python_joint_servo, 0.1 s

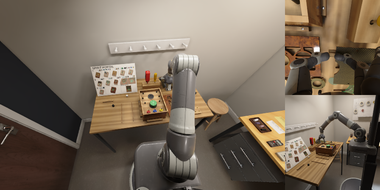R joints 13 51 -4 77 -9 60 -39, 707 -158 71, 3 5 -100, 100 5 3, 13, tips 0 -21 160, 30 126 155, 0 16 161, -30 121 160. Torso joints 859. Base. Head -5 50. Camera 16 149 823, 63 -6 -77, -9 -100 0
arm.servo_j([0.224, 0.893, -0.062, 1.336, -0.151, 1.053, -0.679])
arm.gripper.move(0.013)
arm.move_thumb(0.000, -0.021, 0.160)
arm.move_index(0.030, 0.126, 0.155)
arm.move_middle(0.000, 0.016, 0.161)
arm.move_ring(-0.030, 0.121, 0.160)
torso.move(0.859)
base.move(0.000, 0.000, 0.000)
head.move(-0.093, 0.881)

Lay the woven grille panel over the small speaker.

arm.servo_j([0.221, 0.872, -0.063, 1.350, -0.154, 1.059, -0.679])
arm.gripper.move(0.000)
arm.move_thumb(0.000, 0.005, 0.141)
arm.move_index(0.030, 0.127, 0.156)
arm.move_middle(0.000, -0.022, 0.130)
arm.move_ring(-0.030, 0.122, 0.159)
head.move(-0.094, 0.881)
